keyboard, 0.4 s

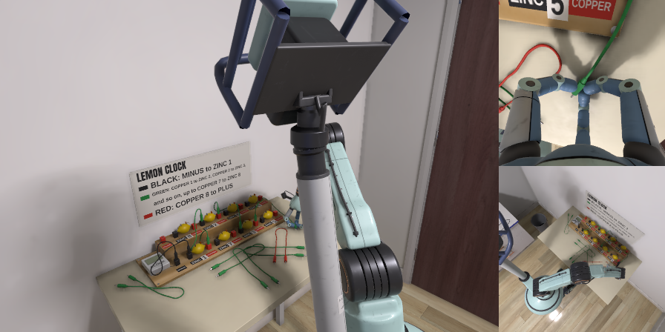R 173 689 1112, -19 98 -6, 93 20 30, 7, tips 0 -16 131, 9 6 130, -4 6 131. Base. Camera 697, -1 34 94, 100 4 0

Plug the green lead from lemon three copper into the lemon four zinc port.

> d15 f7 s11 q17 x7 index -1 0 -1 middle 1 -1 -1
